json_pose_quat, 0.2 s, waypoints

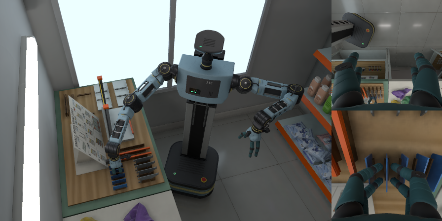R 576 -405 45, 0 0 -100, 86 50 0, 15, tips 18 -16 131, 19 16 131, -19 16 131, -19 -16 131. L 357 312 248, 7 -12 -99, 87 49 0, 112, tips 19 66 131, 19 -66 131, -19 -66 131, -19 66 131. Base. Camera 1462 75 1611, -67 -15 -73, -23 97 2
{"right": {"position": [0.576, -0.405, 0.045], "rotation": [0.002, -0.498, -0.867, 0.000], "gripper": 0.015, "thumb": [0.018, -0.016, 0.131], "index": [0.019, 0.016, 0.131], "middle": [-0.019, 0.016, 0.131], "ring": [-0.019, -0.016, 0.131]}, "left": {"position": [0.357, 0.312, 0.248], "rotation": [0.060, 0.504, 0.861, -0.034], "gripper": 0.112, "thumb": [0.019, 0.066, 0.131], "index": [0.019, -0.066, 0.131], "middle": [-0.019, -0.066, 0.131], "ring": [-0.019, 0.066, 0.131]}, "base": [0.000, 0.000, 0.000]}

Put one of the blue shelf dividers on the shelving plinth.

{"right": {"position": [0.576, -0.405, 0.044], "rotation": [0.001, -0.498, -0.867, 0.000], "gripper": 0.007, "thumb": [0.018, -0.011, 0.131], "index": [0.019, 0.012, 0.131], "middle": [-0.019, 0.012, 0.131], "ring": [-0.019, -0.011, 0.131]}, "left": {"position": [0.358, 0.312, 0.248], "middle": [-0.019, -0.066, 0.132]}}
